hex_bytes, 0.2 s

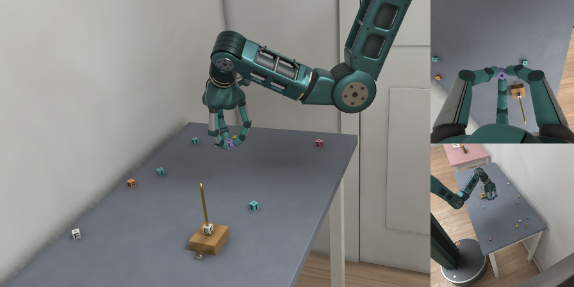R -30 498 1045, 0 100 0, 35 0 -94, 15, tips 0 -15 152, 14 8 152, -14 8 152. Camera 644, -5 43 90, 99 12 0

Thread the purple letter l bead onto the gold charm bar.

6649E970780480E529FF4800800800800800800800800800
